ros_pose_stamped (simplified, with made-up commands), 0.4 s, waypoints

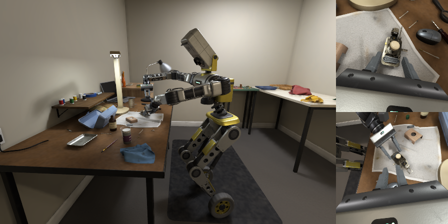R 449 -356 160, 1 72 -69, 100 -2 0, 22. L 464 -225 34, 36 -65 -67, -89 -46 -2, 57. Base. Camera 550 1095 424, -19 -94 -28, -98 20 0
right_pose: {position: {x: 0.4486, y: -0.3564, z: 0.1596}, orientation: {x: -0.657, y: -0.644, z: -0.278, w: 0.275}}
right_gripper: {position: 0.0219}
left_pose: {position: {x: 0.4644, y: -0.2248, z: 0.0338}, orientation: {x: 0.779, y: -0.476, z: 0.353, w: 0.204}}
left_gripper: {position: 0.0570}
base: {forward: 0.0000, left: 0.0000, turn_left: 0.000}

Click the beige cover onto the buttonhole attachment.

right_pose: {position: {x: 0.4486, y: -0.3563, z: 0.1596}, orientation: {x: -0.657, y: -0.644, z: -0.278, w: 0.275}}
left_pose: {position: {x: 0.4733, y: -0.2093, z: 0.0727}, orientation: {x: 0.779, y: -0.475, z: 0.354, w: 0.206}}
left_gripper: {position: 0.0703}
